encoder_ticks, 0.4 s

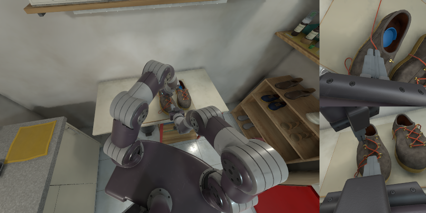R joints -37 20 83 67 5 -57 -1, 461 95 1042, 77 50 -39, 54 -84 -1, 0. L joints -10 34 40 72 -42 30 -81, 539 183 1041, 23 30 -93, 80 -59 1, 2. Torso joints 888. Base. Camera 9 25 1750, 50 18 -84, 34 -94 0
1622,2277,2988,2809,2108,1403,2042,0,1936,2436,2499,2867,1571,2393,1131,2,888,0,0,2048

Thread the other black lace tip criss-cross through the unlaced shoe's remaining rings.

1630,2284,2990,2805,2100,1398,2044,0,1919,2446,2518,2845,1560,2433,1244,0,888,0,0,2048
